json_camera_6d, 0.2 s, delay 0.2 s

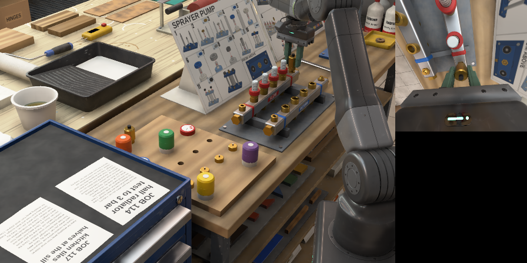R 310 -228 1788, -1 85 52, -76 -35 55, 29. Base. Camera 846, 0 -85 -53
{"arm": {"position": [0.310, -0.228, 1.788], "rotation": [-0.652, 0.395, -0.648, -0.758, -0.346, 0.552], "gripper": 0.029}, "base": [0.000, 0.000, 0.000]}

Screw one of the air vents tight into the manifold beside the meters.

{"arm": {"position": [0.309, -0.227, 1.787], "rotation": [-1.000, -0.012, 0.008, 0.013, -0.525, 0.851], "gripper": 0.019}, "base": [0.000, 0.000, 0.000]}
